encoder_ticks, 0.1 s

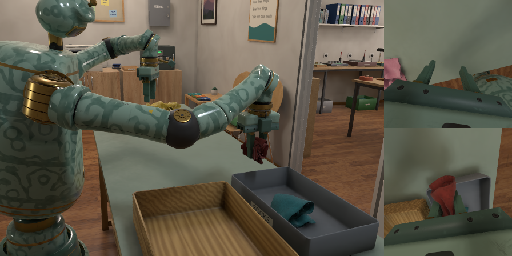R joints 87 28 -53 64 120 -141 -11, 634 -262 129, 0 2 -100, 100 5 0, 23. L joints 123 51 -92 121 148 -118 81, 420 205 211, 1 0 -100, -50 -87 -1, 60. Torso joints 246. Base. Camera 162 -1093 469, 30 91 -28, 95 -31 2
3043,2365,1449,2773,3409,442,1927,23,3448,2628,1004,3426,3735,708,2967,60,246,0,0,2048

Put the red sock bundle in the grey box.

3026,2370,1486,2717,3334,474,1838,19,3448,2627,1004,3426,3735,707,2967,60,246,0,0,2048
